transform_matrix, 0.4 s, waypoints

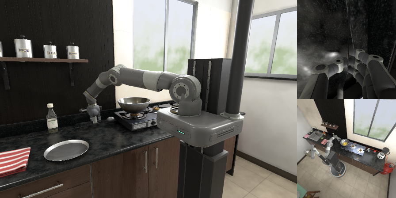R 254 -805 876, -19 -38 -91, -25 -87 42, 0, tips 0 -6 171, 30 12 176, 0 13 177, -30 12 177. Base. Camera 585 495 1346, -54 -81 -21, -83 55 1
matrix: 0.949 -0.255 -0.188 0.254 -0.309 -0.873 -0.378 -0.805 -0.068 0.417 -0.907 0.876; gripper: 0.000; thumb: 0.000 -0.006 0.171; index: 0.030 0.012 0.176; middle: 0.000 0.013 0.177; ring: -0.030 0.012 0.177
base: 0.000 0.000 0.000

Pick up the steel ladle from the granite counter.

matrix: 0.949 -0.254 -0.190 0.286 -0.309 -0.873 -0.377 -0.803 -0.070 0.416 -0.907 0.902; thumb: 0.000 0.007 0.164; index: 0.030 0.001 0.172; middle: 0.000 -0.001 0.171; ring: -0.030 0.000 0.171
base: 0.000 0.000 -0.001
